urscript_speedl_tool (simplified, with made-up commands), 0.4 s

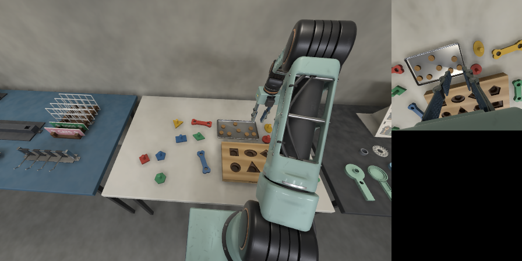R 333 624 569, 0 100 -1, 100 0 -7, 36. Base. Camera 750, 0 79 61, 100 0 0

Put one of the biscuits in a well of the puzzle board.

speedl(in_tool([0.052, -0.016, 0.147, -0.02, 0.00, -0.02]), a=5)
rq_move(189)
set_base([0.000, 0.000, 0.000])
